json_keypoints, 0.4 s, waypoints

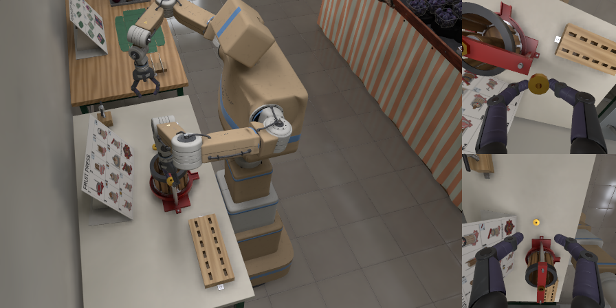R 380 -354 310, 0 0 -100, -100 1 0, 52, tips 0 -35 146, 0 34 146. L 368 116 255, 0 0 -100, -35 94 0, 29, tips 0 23 145, 0 -23 146. Base. Camera 419 1066 1537, -19 -61 -77, -96 28 1
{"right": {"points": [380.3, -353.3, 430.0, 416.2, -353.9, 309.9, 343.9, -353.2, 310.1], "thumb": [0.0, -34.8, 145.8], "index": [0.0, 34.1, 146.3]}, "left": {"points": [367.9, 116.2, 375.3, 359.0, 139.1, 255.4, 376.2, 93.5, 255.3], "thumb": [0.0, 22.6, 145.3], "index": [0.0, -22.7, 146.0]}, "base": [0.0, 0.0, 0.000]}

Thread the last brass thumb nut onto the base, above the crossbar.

{"right": {"points": [380.4, -354.0, 430.5, 416.5, -354.6, 310.4, 343.7, -353.9, 310.5], "thumb": [0.0, -35.7, 145.8], "index": [0.0, 35.3, 146.3]}, "left": {"points": [360.4, 73.4, 364.6, 351.5, 88.0, 244.6, 368.6, 58.3, 244.6], "thumb": [0.0, 2.6, 136.8], "index": [0.0, 7.6, 132.4]}}
